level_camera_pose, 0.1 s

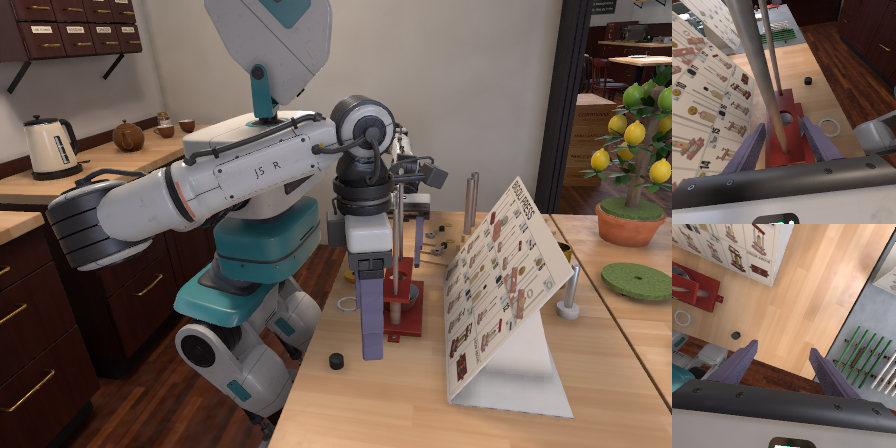R 23 348 457, 0 100 0, 3 0 -100, 96. L 115 468 834, -16 61 -77, -98 0 21, 68. Base. Camera 571, -2 41 91, 100 6 0
R506587364500600500503500400096 L529617458484561423402500521068 B500500500

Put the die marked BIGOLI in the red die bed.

L531612465484561423402500521068
